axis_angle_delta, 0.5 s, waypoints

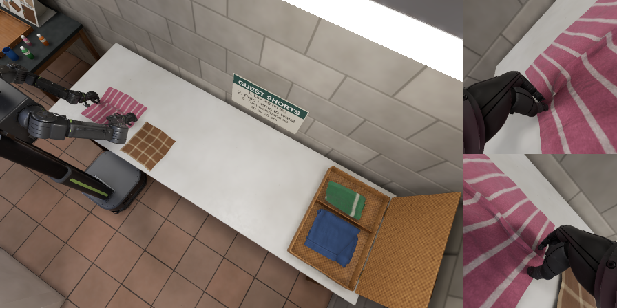R 413 -144 12, 0 0 -100, 100 7 0, 25, tips 12 13 104, 12 64 105, 6 36 62, -8 34 55, -18 33 50. L 392 155 13, 0 0 -100, -100 -7 0, 0, tips 12 -31 105, 14 -42 105, 5 -37 53, -8 -36 47, -18 -35 43. Base. Camera 102 -1121 1583, 30 17 -94, 56 -83 3

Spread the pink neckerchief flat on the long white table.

right position: 0.1 0.0 -0.1; rotation: -0.45 -0.89 0.01 0.1; gripper: 1.5; thumb: 0.1 0.6 0.0; index: 0.0 -0.7 0.0; middle: 0.0 0.0 0.0; ring: 0.0 0.0 0.0; little: 0.0 0.0 0.0
left position: 0.0 0.1 -0.3; rotation: 0.87 -0.37 -0.33 0.1; thumb: 0.5 -3.5 -2.0; index: 0.7 3.3 -2.2; middle: 0.0 0.0 0.0; ring: 0.0 0.0 0.0; little: 0.0 0.0 0.0
base: 0.0 0.0 0.0
